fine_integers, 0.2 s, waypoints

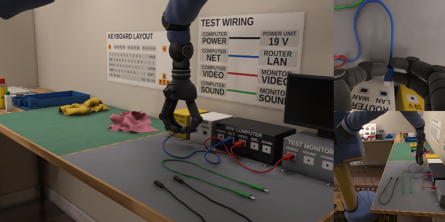R 681 -410 50, 1 -1 -100, 24 97 -1, 6, tips 0 -15 159, 15 11 159, -15 15 160. Base. Camera -323 -850 345, 88 43 -20, 44 -90 1
68058,-41004,5023,3733,31098,-168,567,0,-1542,15854,1517,1085,15888,-1517,1466,16042,0,0,0

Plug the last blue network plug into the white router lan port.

69242,-41626,4216,4272,30995,-246,0,0,434,14528,1517,-341,15031,-1517,-380,15015,0,-4,-4
